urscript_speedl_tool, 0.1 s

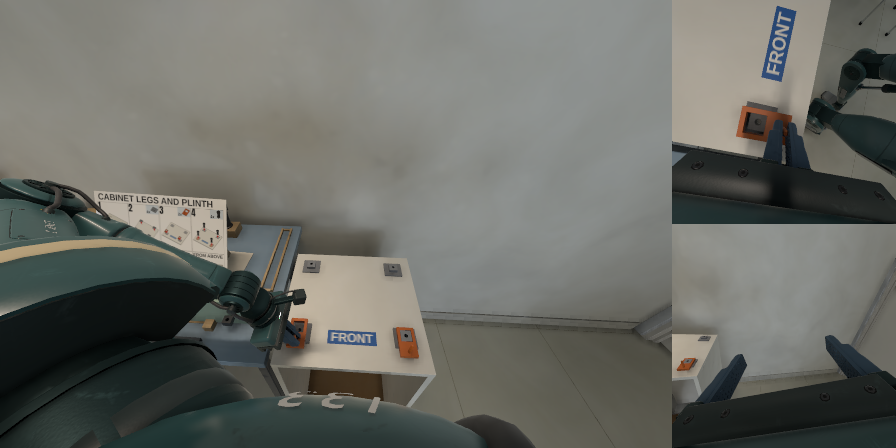R 474 266 -137, 33 12 94, 89 -38 -26, 110. L -101 557 246, 38 92 -1, -6 1 -100, 6. Base. Head 33 39. Camera 1332, 0 63 78, 100 0 0

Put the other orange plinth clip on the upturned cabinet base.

speedl(in_tool([0.000, 0.000, 0.000, 0.00, 0.00, 0.00]), a=5) # right
rq_move(0) # right
speedl(in_tool([0.001, 0.004, 0.011, -0.02, 0.00, 0.04]), a=5) # left
rq_move(255) # left
set_base([0.000, 0.000, 0.00])
set_head([0.00, 0.00])
